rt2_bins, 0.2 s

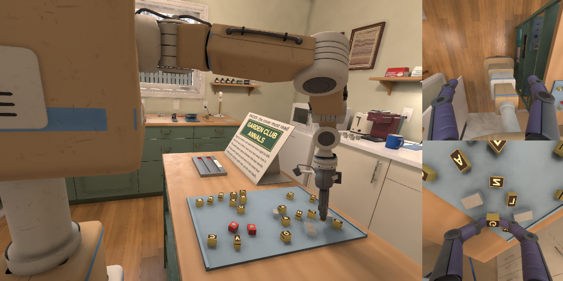R -45 -723 63, -13 -11 -99, 63 -78 0, 18, tips 0 -17 145, 0 17 146. L 399 89 341, 0 0 -100, 0 -100 0, 126, tips 0 75 146, 0 -74 147. Base. Camera -434 -235 416, 92 -28 -27, -28 -96 6

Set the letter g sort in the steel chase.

0 155 140 139 128 128 158 249 128 128 128 128 129 128 128 128 128 128 128 128 0 128 128 128 128 128 128 128 128 128
